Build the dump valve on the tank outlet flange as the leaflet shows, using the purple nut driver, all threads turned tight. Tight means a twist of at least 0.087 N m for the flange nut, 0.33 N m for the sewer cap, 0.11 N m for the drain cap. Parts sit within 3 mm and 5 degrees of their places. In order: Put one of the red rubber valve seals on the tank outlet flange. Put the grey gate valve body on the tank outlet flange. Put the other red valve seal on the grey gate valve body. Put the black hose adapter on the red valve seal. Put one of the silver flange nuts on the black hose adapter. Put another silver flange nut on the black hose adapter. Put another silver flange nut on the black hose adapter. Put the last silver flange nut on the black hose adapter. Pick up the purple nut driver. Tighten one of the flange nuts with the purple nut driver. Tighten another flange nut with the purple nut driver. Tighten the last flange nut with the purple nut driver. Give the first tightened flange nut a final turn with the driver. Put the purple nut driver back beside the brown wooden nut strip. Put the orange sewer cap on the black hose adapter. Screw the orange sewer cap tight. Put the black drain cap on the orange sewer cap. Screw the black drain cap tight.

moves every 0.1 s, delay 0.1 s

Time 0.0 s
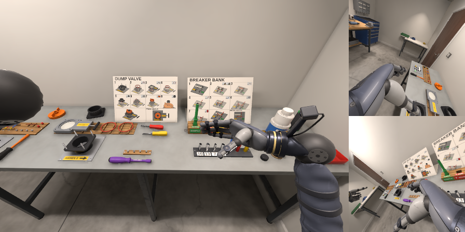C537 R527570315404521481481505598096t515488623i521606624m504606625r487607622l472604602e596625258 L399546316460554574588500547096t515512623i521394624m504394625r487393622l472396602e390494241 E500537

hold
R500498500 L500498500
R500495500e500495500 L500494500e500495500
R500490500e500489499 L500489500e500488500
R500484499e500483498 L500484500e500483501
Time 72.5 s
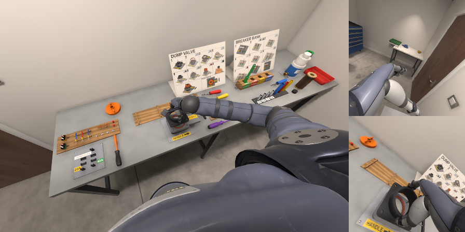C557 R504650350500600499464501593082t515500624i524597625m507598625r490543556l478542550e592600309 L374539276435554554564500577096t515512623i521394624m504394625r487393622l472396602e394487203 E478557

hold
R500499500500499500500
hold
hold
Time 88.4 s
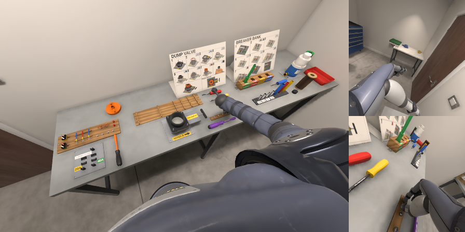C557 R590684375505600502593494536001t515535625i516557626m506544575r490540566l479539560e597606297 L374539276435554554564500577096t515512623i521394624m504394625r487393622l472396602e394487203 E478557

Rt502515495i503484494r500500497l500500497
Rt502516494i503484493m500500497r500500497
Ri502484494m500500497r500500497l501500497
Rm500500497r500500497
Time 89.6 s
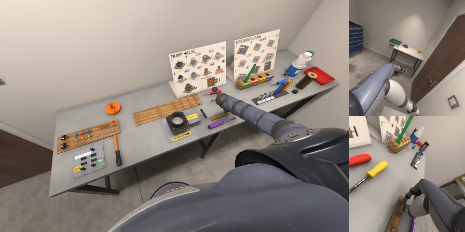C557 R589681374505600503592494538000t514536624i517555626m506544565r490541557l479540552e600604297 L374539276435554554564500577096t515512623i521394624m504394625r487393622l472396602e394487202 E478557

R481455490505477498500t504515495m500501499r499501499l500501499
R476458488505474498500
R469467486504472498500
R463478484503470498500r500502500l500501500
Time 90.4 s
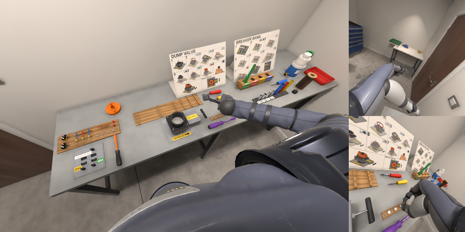C557 R566656364504598517541483590000t516536624i517555626m506545563r490543556l478542551e617585291 L374539276435554554564500577096t515512623i521394624m504394625r487393622l472396602e394487203 E478557

R463500484500470497500
R463500484500470497500
R462500484499470497500
R462500484499470497500
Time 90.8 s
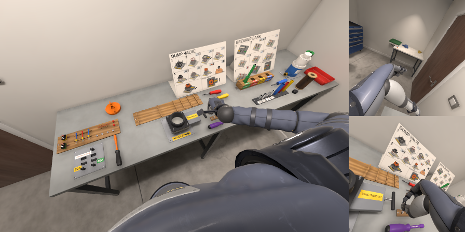C557 R551656358501598519503481598000t516536624i517555626m506545563r490543556l478542551e618584291 L374539276435554554564500577096t515512623i521394624m504394625r487393622l472396602e394487203 E478557

R462499484498470498500
R461500483497470498500
R459500483497470498500
R458500483497470498500
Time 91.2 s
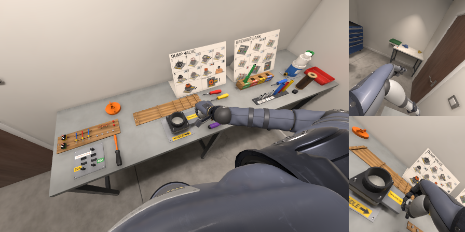C557 R532656350497599516454485588000t516536624i517555626m506545563r490543556l478542551e616584294 L374539276435554554564500577096t515512623i521394624m504394625r487393622l472396602e394487203 E478557

R456500482496470498500
R454500481495471499500e479505525
R453500481495475499500e475506527
R456500483496479499500e472509524
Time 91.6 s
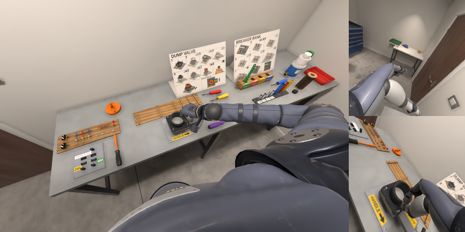C557 R513656342495599509421491560000t516536624i517555626m506545563r490543556l478542551e609587302 L374539276435554554564500577096t515512623i521394624m504394625r487393622l472396602e394487203 E478557

R469505488497485499500
R484510493497492499500
R495508497
hold
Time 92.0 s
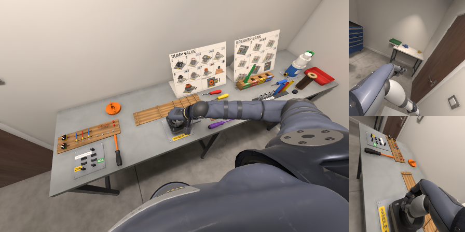C557 R500659336496600503409495541000t516536624i517555626m506545563r490543556l478542551e600591310 L374539276435554554564500577096t515512623i521394624m504394625r487393622l472396602e394487203 E478557

R501500499500500501500
hold
hold
hold
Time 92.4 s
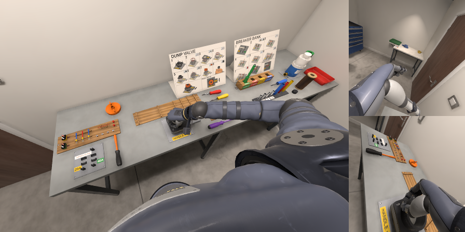C557 R500659336495600502409494540000t516536624i517555626m506545563r490543556l478542551e600591310 L374539276435554554564500577096t515512623i521394624m504394625r487393622l472396602e394487203 E478557

R499504499
R499508498
R499511499
R500511500500500499500
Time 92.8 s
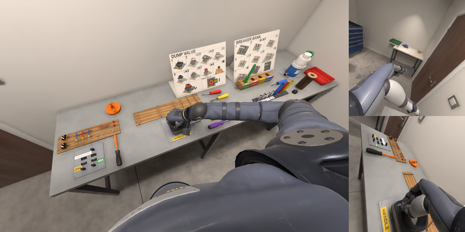C557 R499661336495600502409494540000t516536624i517555626m506545563r490543556l478542551e600592310 L374539276435554554564500577096t515512623i521394624m504394625r487393622l472396602e394487203 E478557

R500509500
R500507500
R500505499
R499503498
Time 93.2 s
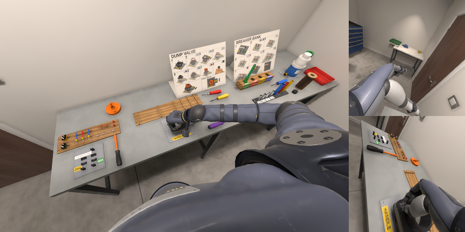C557 R499665336496600502409495540000t516536624i517555626m506545563r490543556l478542551e598594309 L374539276435554554564500577096t515512623i521394624m504394625r487393622l472396602e394487203 E478557

R499501500
R500500502
R501500503
R502501502
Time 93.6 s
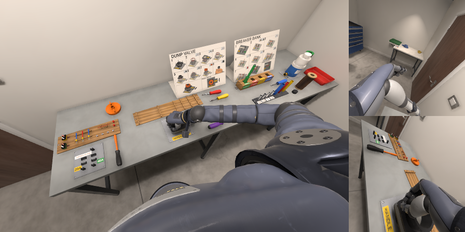C557 R499666336496600502409495540000t516536624i517555626m506545563r490543556l478542551e598594309 L374539276435554554564500577096t515512623i521394624m504394625r487393622l472396602e394487203 E478557

R502501500
R501500498
R499500497
hold
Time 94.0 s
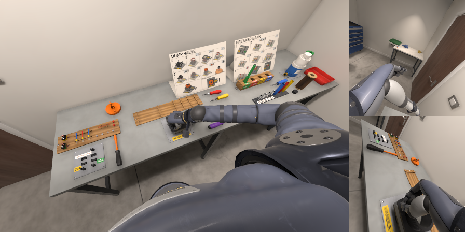C557 R499666336496600502409495540000t516536624i517555626m506545563r490543556l478542551e598594309 L374539276435554554564500577096t515512623i521394624m504394625r487393622l472396602e394487203 E478557

R498500500
R499500502
R501500502
R502501502
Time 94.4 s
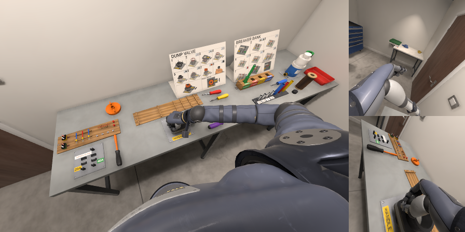C557 R499666336496600502409495540000t516536624i517555626m506545563r490543556l478542551e598594309 L374539276435554554564500577096t515512623i521394624m504394625r487393622l472396602e394487203 E478557

R502501500
R501500498
R499500497
hold
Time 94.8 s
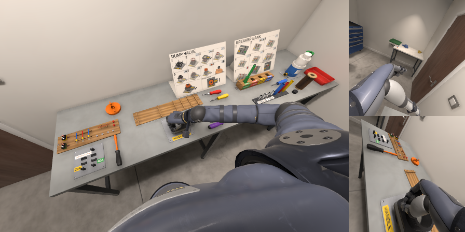C557 R499666336496600502409495540000t516536624i517556626m506545563r490543556l478542551e598594309 L374539276435554554564500577096t515512623i521394624m504394625r487393622l472396602e394487203 E478557

R499501500
R500502501
R500503501
R500503500
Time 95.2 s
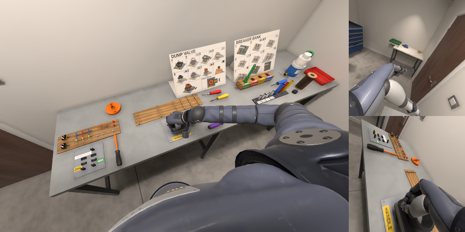C557 R499667336496600502409495540000t516536624i517556626m506545563r490543556l478542551e598595309 L374539276435554554564500577096t515512623i521394624m504394625r487393622l472396602e394487203 E478557

hold
hold
hold
Rt502508498i501492497
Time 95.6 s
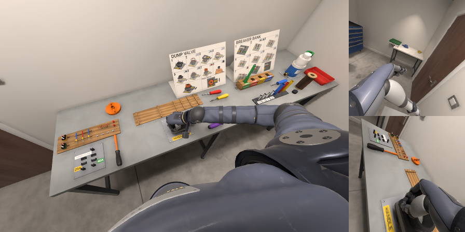C557 R499668336496600502409495540000t516536624i517556626m506545563r490543556l478542551e598595309 L374539276435554554564500577096t515512623i521394624m504394625r487393622l472396602e394487203 E478557

Rt499500500i500499500
Rt500499500i500502500
Rt500498500i500503500
Rt501497500i500503500
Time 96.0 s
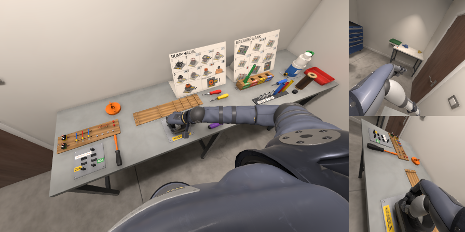C557 R499668336496600502409495540001t515535624i517557626m506545563r490543556l478542551e598595309 L374539276435554554564500577096t515512623i521394624m504394625r487393622l472396602e394487203 E478557

Rt500496500i499505500m500500502r500499502l500499501
Rt500497500m500500504r500498506l501498505
Ri499503500m500500505r500499504l500499503
Ri499501500m500497505r500497504l501498503
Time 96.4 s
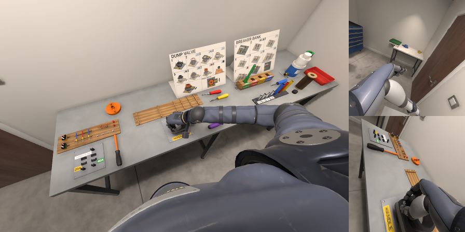C557 R499668336496600502409495540008t516531624i517562626m506545565r490542559l478541553e598595309 L374539276435554554564500577096t515512623i521394624m504394625r487393622l472396602e394487203 E478557

Rt499500500m500498505r500498504l501498503
Rm500500505l501499504
hold
R500494500m500500502r500501502
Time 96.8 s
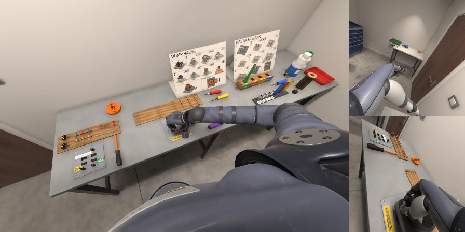C557 R499668336496600502409495540008t515530624i516563626m506543571r490540564l479539558e598595309 L374539276435554554564500577096t515512623i521394624m504394625r487393622l472396602e394487203 E478557

R500485500m500500502l500500501
R507478503503505502500
R518475506507512504500
R531479510510520506500
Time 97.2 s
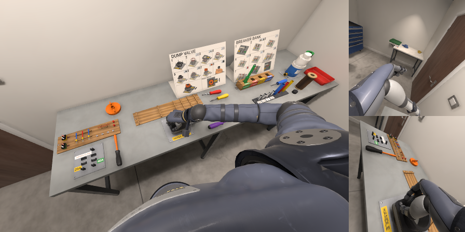C557 R499663336495600503409495541008t515530624i516563626m507543574r490540566l479539559e600593308 L374539276435554554564500577096t515512623i521394624m504394625r487393622l472396602e394487203 E478557

R539487514511525507500
R542495515510528507500
R541499516509529506500e518503468
R538501516507529506500
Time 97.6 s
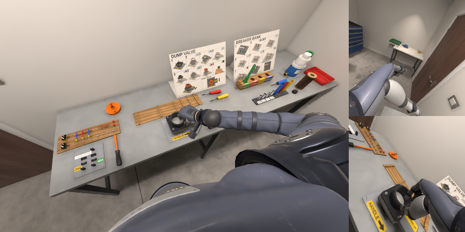C557 R515656343490597521430478568008t515530624i516563626m506543575r490541566l479539560e611592295 L374539276435554554564500577096t515512623i521394624m504394625r487393622l472396602e394487203 E478557

R537501516506530506500
R536502515505531507500
R535502514504531507500
R535501514502530507500e497512485
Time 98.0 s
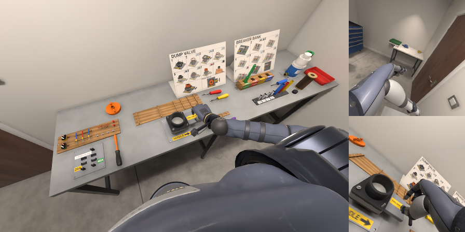C557 R531655349493594533467466588008t515530624i516563626m506543575r490541566l479539560e615595283 L374539276435554554564500577096t515512623i521394624m504394625r487393622l472396602e394487202 E478557

R535501515501530507500e496512489
R535501515500531507500e493514491
R534502515499531507500e491515493
R535502515497531507500
